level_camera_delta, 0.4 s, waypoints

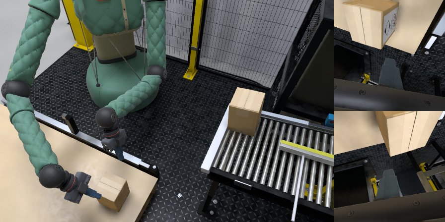R -279 1004 365, 66 75 -8, 29 -15 94, 0. L -202 994 539, 22 88 -41, 49 27 83, 0. Camera 1377, 1 77 63, 100 -1 0

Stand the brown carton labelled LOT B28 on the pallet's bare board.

R570436531498501498500 L574438534499501498500
